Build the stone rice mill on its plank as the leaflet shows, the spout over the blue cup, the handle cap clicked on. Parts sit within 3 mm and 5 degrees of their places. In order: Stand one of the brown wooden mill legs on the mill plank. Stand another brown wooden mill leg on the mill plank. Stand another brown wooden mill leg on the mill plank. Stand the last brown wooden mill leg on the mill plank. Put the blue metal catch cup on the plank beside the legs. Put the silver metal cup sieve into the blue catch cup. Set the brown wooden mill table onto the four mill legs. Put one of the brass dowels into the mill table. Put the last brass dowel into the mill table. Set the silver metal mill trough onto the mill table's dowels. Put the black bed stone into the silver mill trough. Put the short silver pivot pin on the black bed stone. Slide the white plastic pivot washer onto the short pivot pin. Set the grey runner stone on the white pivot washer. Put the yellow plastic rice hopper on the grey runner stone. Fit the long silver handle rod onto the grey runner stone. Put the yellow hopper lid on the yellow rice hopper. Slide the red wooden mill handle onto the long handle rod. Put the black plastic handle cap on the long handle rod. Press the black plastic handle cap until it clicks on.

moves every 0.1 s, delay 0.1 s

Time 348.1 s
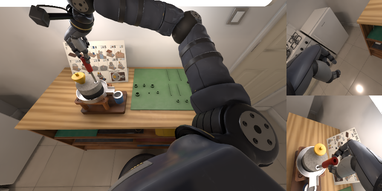C552 R442556345499600501414499551008t515531624i515564625m507544563r490542556l478541551e540529348 L364588217500600501588500453010t515471624i515436626m507456574r490460566l479460560e410591149 E466552

R500502500t499511497i502487496m500501500r499501499l500501500
hold
R500502500
hold
hold
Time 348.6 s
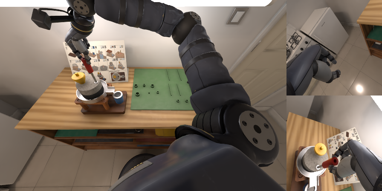C552 R442556345499600501414499551009t514531624i515564625m507545563r489543556l478542551e540529348 L364588217500600501588500453010t515471624i515436626m507456574r490460566l479460560e410591149 E466552

hold
R500510500t502512497i502488496
R500520500
R500525500500500501500e504510503
R500524500e504507502
R500522500e503508502
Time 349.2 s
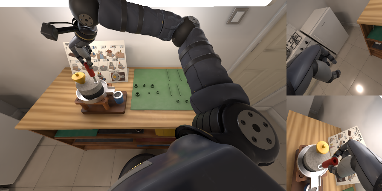C552 R442566345498600501414498551009t514531624i515564625m507545563r489543556l478542551e542533349 L364588217500600501588500453010t515471624i515436626m507456574r490460566l479460560e410591149 E466552

R500520499
R500515500
R500511500
R500505500
hold
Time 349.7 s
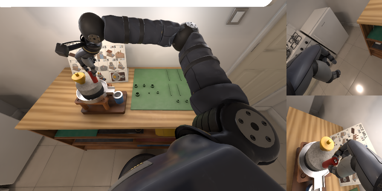C552 R441573345498600501414498551009t514531624i515564625m507545563r489543556l478542551e542537350 L364588217500600501588500453010t515471624i515436626m507456574r490460566l479460560e410591149 E466552

hold
Rt501506499i501494499
Rt499500500i500499500
Rt500499500i500501500
Rt500497500i500502500
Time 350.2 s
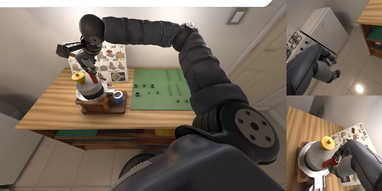C552 R441573345498600501414498551011t514529624i515565625m507545563r489543556l478542551e542537350 L364588217500600501588500453010t515471624i515436626m507456574r490460566l479460560e410591149 E466552

Rt500496500i500504500
Rt500494500i500505500m500499503r500499502l500499501
Rt501495500m500499506r501497503l501497503
Rr500498506l500499504
Rm500500506r500499504l501499503
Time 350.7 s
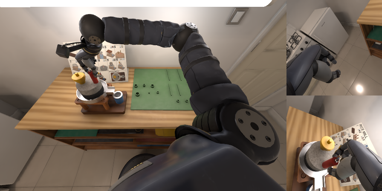C552 R441573345498600501414498551019t514523624i515570625m507544567r490541558l478540553e542537350 L364588217500600501588500453010t515471624i515436626m507456574r490460566l479460560e410591149 E466552

Rm500500505l501499505
Rm500499505r500500502
Rm500500502l500500504
Rm500500501r500500502l500500502
Rr500500502
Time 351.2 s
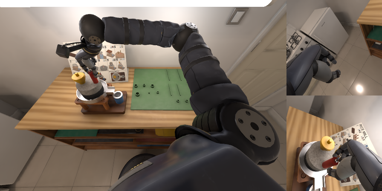C552 R441573345498600501414498551020t515522624i515571625m507544573r490540564l478539559e542537350 L364588217500600501588500453010t515471624i515436626m507456574r490460566l479460560e410591149 E466552

Rr500500502
R500493500t500499500i500501500r500500502
R501480500
R509472503500501500500
R524473507
R539484512500502500500
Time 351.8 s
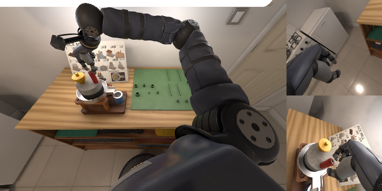C552 R446564346498600501414498552021t515522624i515572625m507544574r490540566l478539559e546533350 L364588217501600501588500453010t515471624i515436626m507456574r490460566l479460560e410591149 E466552

R548500515500502500500
R550512516500502499500e550511497
R549518516500503499500e550511493
R548519516
R548519515499502500500
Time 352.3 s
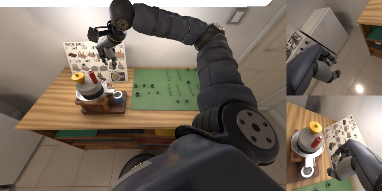C552 R469568353498600502417498555021t515522624i515572625m507544574r490540566l478539559e572539346 L364588217500600501588500453010t515471624i515436626m507456574r490460566l479460560e410591149 E466552

R548519515499502500500
R549519516500503499500
R549519516500503499500
R548518515
R548519515500502500500
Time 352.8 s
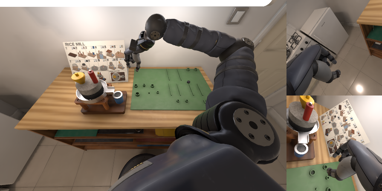C552 R495578362499600501419498559021t515522624i515572625m507544574r490540566l478539559e596547335 L364588217500600501588500453010t515471624i515436626m507456574r490460566l479460560e410591149 E466552

R548519515500503500500
R548519516
R548519516500502499500
R549519515499503499500
R549519515
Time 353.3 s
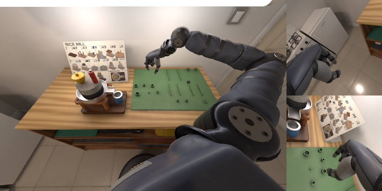C552 R521588370499600501422499562021t515522624i515572625m507544574r490540566l478539559e613550318 L364588217500600501588500453010t515471624i515436626m507456574r490460566l479460560e410591149 E466552

R548519516500502500500
R548519516500503500500
R549519515500503499500e513503476 Le501500500
R549519515500502499500
R548519516500502500500
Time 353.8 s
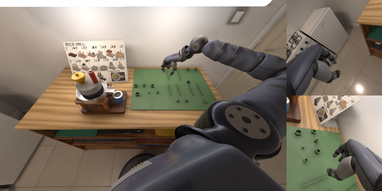C552 R550599379499600500425499566021t515522624i515572625m507544574r490540566l478539559e622552304 L364588217500600501588500453010t515471624i515436626m507456574r490460566l479460560e410592149 E466552

R548520515500503500500
R548519515
R548519515500502499500
R548519516500503499500
R548519516e499504499
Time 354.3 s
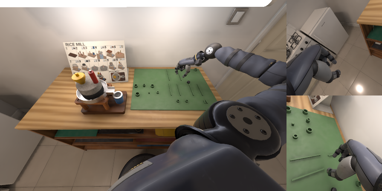C552 R576610387500600500428500569021t515522624i515572625m507544574r490540566l478539559e624551299 L364588217500600501588500453010t515471624i515436626m507456574r490460566l479460560e410592149 E466552

R546522514500502500500e498506502
R541525513500502500500
R532526510500502499500
R519525506
R508518503501501499500
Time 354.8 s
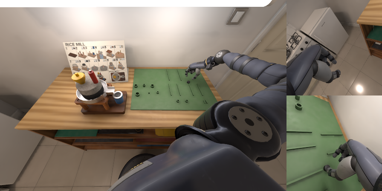C552 R594622392500600500430500571021t515522624i515572625m507544574r490540566l478539559e622553302 L364588217500600501588500453010t515471624i515436626m507456574r490460566l479460560e410592149 E466552

R502508501
hold
hold
hold
R500508501499500500500
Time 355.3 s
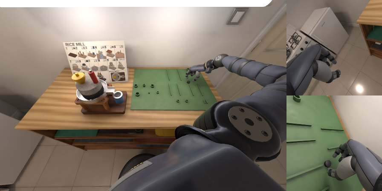C552 R595625393500600501430500572021t515522624i515572625m507544574r490540566l478539559e622553303 L364588217500600501588500453010t515471624i515436626m507456574r490460566l479460560e410592149 E466552

R499516502
R499515501
R500510501
R500507500500500501500
R500505499
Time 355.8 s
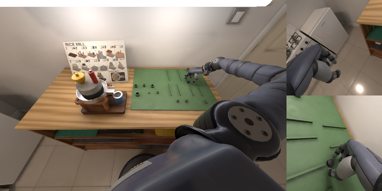C552 R595631393500600500430500572021t515522624i515572625m507544574r490540566l478539559e621553306 L364588217500600501588500453010t515471624i515436626m507456574r490460566l479460560e410592149 E466552

R500503500
R500501500
hold
hold
Rt500505500i500496500
hold
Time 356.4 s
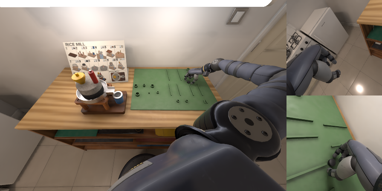C552 R595632393499600500430500572021t515522624i515572625m507544574r490540566l478539559e621554306 L364588217500600501588500453010t515471624i515436626m507456574r490460566l479460560e410592149 E466552

Rt500505500
Rt500504500i500496500
Rt500504500
Rt500504500i500496500
Rt500504500i500496500
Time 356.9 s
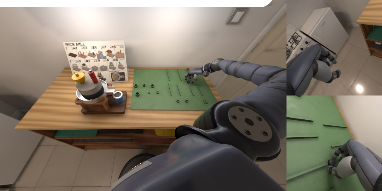C552 R595632393499600500430500572010t515529624i515566625m507544574r490540566l478539559e621554306 L364588217500600501588500453010t515471624i515436626m507456574r490460566l479460560e410592149 E466552

Rt500499500i500501500
Rt500504499i500497499
Rt501508498i501492498m500500497r500500497l501501498
Rt501510497i501491497
Ri501491498m500500497r500500497l501501497
Ri501491498m500500497r500500497
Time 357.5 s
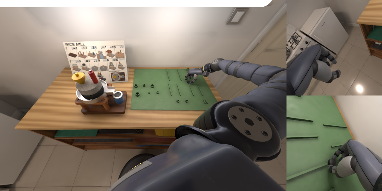C552 R595632393499600500430500572008t515531624i515564625m507544571r490540563l479540557e621554306 L364588217500600501588500453010t515471624i515436626m507456574r490460566l479460560e410592149 E466552

Rm500500497l500500498
Rm500500497r500500497l500500498
R500494500
R499484500m500500497r500501497l500501498
R492474497
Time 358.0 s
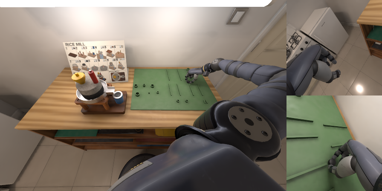C552 R595630393499600500430500572008t515531624i515564625m507544567r490540560l479540554e621553305 L364588217500600501588500453010t515471624i515436626m507456574r490460566l479460560e410592149 E466552

R481467493m500500497r500501498l500501498
R470465490
R461469488t500509498m500501498r500501498l500501498
R455474486e501499495
R453478485e501500499
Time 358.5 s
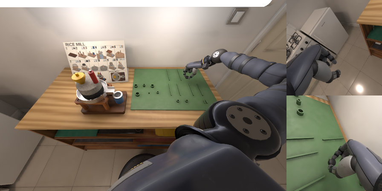C552 R581614389500600500430500572009t515531624i515564625m507545563r490542557l478542552e624552299 L364588217500600501588500453010t515471624i515436626m507456574r490460566l479460560e410592149 E466552

R452480485r500501499e499499503
R452482485e497499507
R451481485
R451481485
R451481484
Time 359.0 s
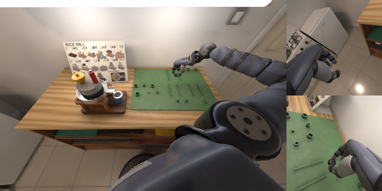C552 R555603381500600500430500572009t515531624i515564625m507545563r490543556l478542551e622551303 L364588217500600501588500453010t515471624i515436626m507456574r490460566l479460560e410592149 E466552

R451481484
R452481484
R452482485
R451481485
R451481485
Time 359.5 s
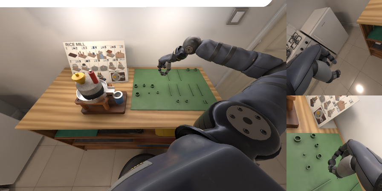C552 R529593373500600500430500572009t515531624i515564625m507545563r490543556l478542551e614551317 L364588217500600501588500453010t515471624i515436626m507456574r490460566l479460560e410592149 E466552

R451481484
R452481484
R452481484e464492533
R451481485e460487532
R451481485
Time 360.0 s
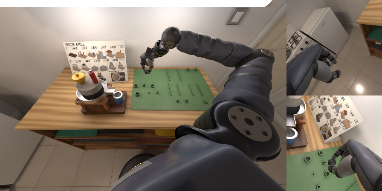C552 R503584364500600500430500572009t515531624i515564625m507545563r490543556l478542551e597548335 L364589217500600501588500453010t515471624i515436626m507456574r490460566l479460560e410592149 E466552

R452481485
R452481484
R452481484
R452481484
R451481484e448484513
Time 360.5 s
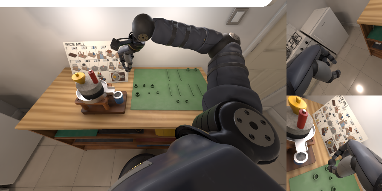C552 R474572355500600499430500572009t515531624i515564625m507545563r490543556l478542551e571541347 L364588217500600501588500453010t515471624i515436626m507456574r490460566l479460560e410592149 E466552

R451481484e448481508
R452481484e449482504
R454482485e451484500
R455483485
R462490488
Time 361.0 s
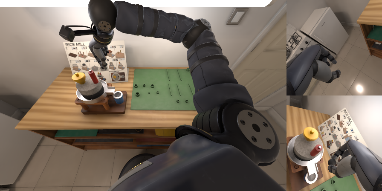C552 R451563348500600499430500572009t515531624i515564625m507545563r490543556l478542551e543531349 L364588217500600500588500453010t515471624i515436626m507456574r490460566l479460560e410592149 E466552

R473499491
R486505495
R495504498
hold
R501500501
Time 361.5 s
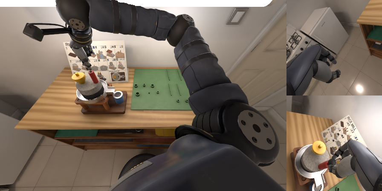C552 R441563345500600500430500572009t515531624i515564625m507545563r490543556l478542551e535531348 L364588217500600501588500453010t515471624i515436626m507456574r490460566l479460560e410592149 E466552

hold
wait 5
R501500500
hold
hold
hold
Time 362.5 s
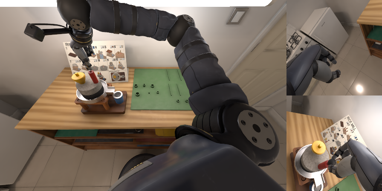C552 R441563345500600500430500572009t515531624i515564625m507545563r490543556l478542551e536531348 L364588217500600501588500453010t515471624i515436626m507456574r490460566l479460560e410592149 E466552

hold
R500501499
R500502498499500501500
R500503498
R501503500500500501500
R500504501
R500505502
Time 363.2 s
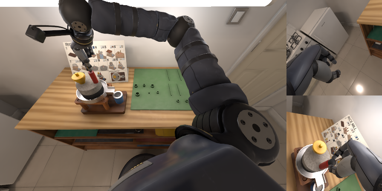C552 R441564345498600499430499572009t515531624i515564625m507545563r490543556l478542551e536532349 L364588217500600501588500453010t515471624i515436626m507456574r490460566l479460560e410592149 E466552

R500505502
R500504500
R500503499
R500502500
R500502500
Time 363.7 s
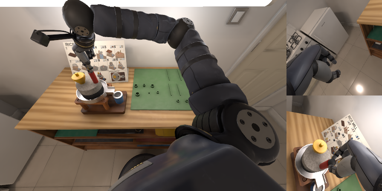C552 R441566345498600499430499572009t515531624i515564625m507545563r490543556l478542551e537533349 L364588217500600501588500453010t515471624i515436626m507456574r490460566l479460560e410592149 E466552

R500502500
R500502500
hold
hold
hold
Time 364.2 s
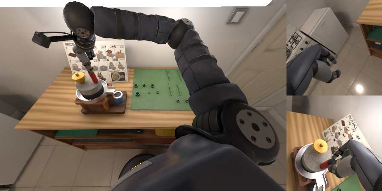C552 R441567345498600499430499572009t515531624i515564625m507545563r490543556l478542551e537534349 L364588217500600501588500453010t515471624i515436626m507456574r490460566l479460560e410592149 E466552

hold
hold
R499501500
hold
hold
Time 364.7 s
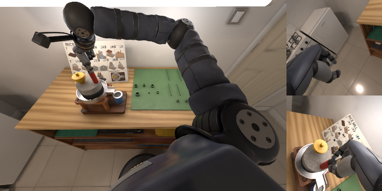C552 R441567345498600499430499572009t515531624i515564625m507545563r490543556l478542551e536534349 L364588217500600501588500453010t515471624i515436626m507456574r490460566l479460560e410592149 E466552

Rt501506499i501493498
Rr499500501
Rt501504499i501496499
Rt500502500i500499500r500501500
Rt500500499i500501500r501500499
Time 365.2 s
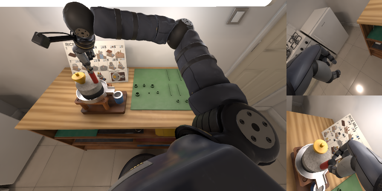C552 R441567345498600499430499572010t515530624i515564625m507545563r490543556l478542551e536534349 L364588217500600501588500453010t515471624i515436626m507456574r490460566l479460560e410592149 E466552

Rt500498500i500502500
Rt500497500i500503500
Rt500497500i500504500
Rt500497500i500502500m500500501r500500501l500500501
Ri500501500m500499505r500499504l500499501
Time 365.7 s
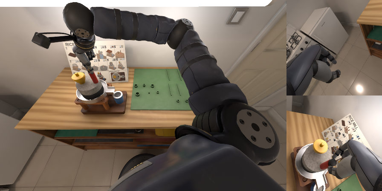C552 R441567345498600499430499572016t515526624i515569625m507545563r491542556l478542551e536534349 L364588217500600501588500453010t515471624i515436626m507456574r490460566l479460560e410592149 E466552

R501498500t500498500m499498507r499499503l501498505
R502491499m499498507r499498506l500499503
R504485497m499500506r500500504l501499505
R508489492500500499500r500500503l501499504
R511497489m500500502r500500502l501499504e507492499
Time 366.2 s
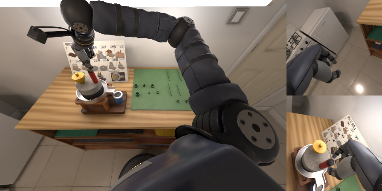C552 R443563343499600499430500572017t514525624i515569625m506543573r490541562l479540557e537532348 L364588217500600501588500453010t515471624i515436626m507456574r490460566l479460560e410592149 E466552

R509501493501500499500m500500502r500500502l500500502e506496500
R504500498r500500502l500500501e502499500
Rr500500502
hold
Rr500499501
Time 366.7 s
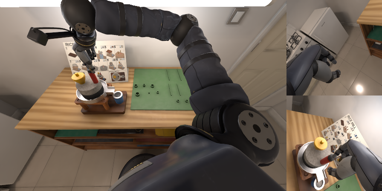C552 R445563341500600500430500572016t514525624i515569625m506543574r490541565l479539559e539531348 L364588217500600501588500453010t515471624i515436626m507456574r490460566l479460560e410592149 E466552

hold
R500499499
R500499499
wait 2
R500501500
R500503501
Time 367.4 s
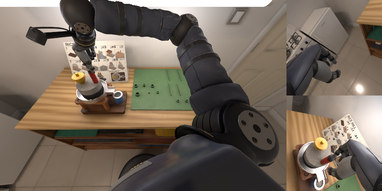C552 R445563341500600500430500572016t514525624i515569625m506543574r490540566l479539559e538531348 L364588217500600501588500453010t515471624i515436626m507456574r490460566l479460560e410592149 E466552

R500504500
R500505500
R500506500i500501500
R500508501
R500509501499500499500i499502501
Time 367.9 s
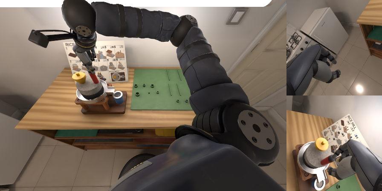C552 R444564342499600501430498572016t514525624i516567625m506543574r490540566l479539559e538532349 L364588217500600501588500453010t515471624i515436626m507456574r490460566l479460560e410592149 E466552

R500510500
Ri499503501
R500509501i499504501
R500507501i500505501
R500504501
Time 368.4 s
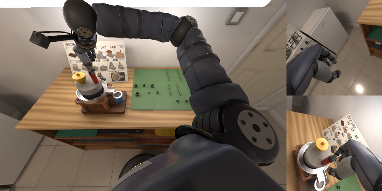C552 R445564341499600501430499572016t514524624i515568625m506543574r490540566l479539559e538532349 L364588217500600501588500453010t515471624i515436626m507456574r490460566l479460560e410592149 E466552

R500501501i500505502
R500498501i499505501
R500495500i499504501
R500493500
Ri500499500
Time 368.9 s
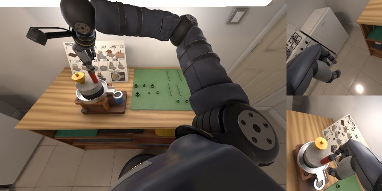C552 R445562341500600500430500572019t514524624i515573626m506543574r490540566l479539559e538531348 L364588217500600501588500453010t515471624i515436626m507456574r490460566l479460560e410592149 E466552

R500498500i500497499
Ri500497499
hold
Ri500499500
hold
R501497494t501491500i500508500
R503494483t501485500i500514500
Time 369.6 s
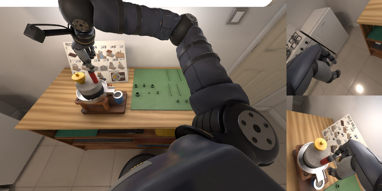C552 R445562340500600499430500572020t515523624i515571626m506543574r490540566l479539559e538530348 L364588217500600501588500453010t515471624i515436626m507456574r490460566l479460560e410592149 E466552

R505489471i500513500
R507486462e493483494
R507484456
R508483454
R508484455
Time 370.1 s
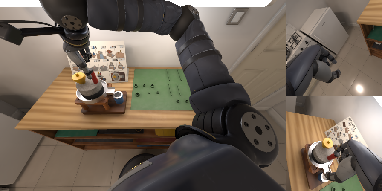C552 R448555320500600500430500572039t515509624i515584626m506543574r490540566l479539559e533522345 L364588217500600501588500453010t515471624i515436626m507456574r490460566l479460560e410592149 E466552

R507485458
R506492465
R504501475
R502506487
R501504496
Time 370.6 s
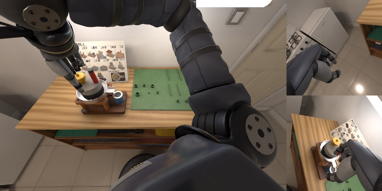C552 R451552305500600500430500572039t515509624i515584626m506543574r490540566l479539559e527517342 L364588217500600501588500453010t515471624i515436626m507456574r490460566l479460560e410592149 E466552

hold
hold
hold
hold
hold
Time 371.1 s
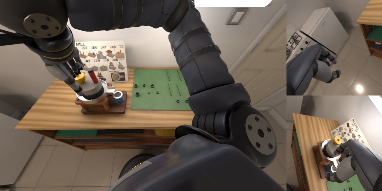C552 R451552304500600500430500572039t515509624i515584626m506543574r490540566l479539559e527517341 L364588217500600501588500453010t515471624i515436626m507456574r490460566l479460560e410592149 E466552

hold
hold
hold
hold
hold
